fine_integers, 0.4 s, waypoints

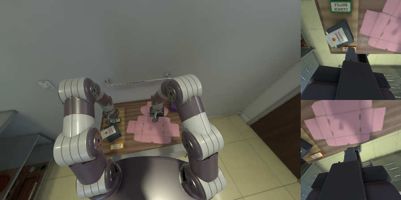R 421 -45 248, -1 -2 -100, -3 -100 2, 0. L 418 273 231, -1 3 -100, -4 -100 -3, 0. Base. Head 0 48. Camera 23 0 909, 67 0 -75, 0 -100 0
42053,-4474,24797,31214,-471,-117,0,41835,27262,23119,-31105,564,140,0,0,0,0,9,8388

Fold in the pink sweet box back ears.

48230,-13357,23213,30954,-847,-7,0,49328,21065,22020,-30925,893,-10,0,-2,13,-1,15,8387
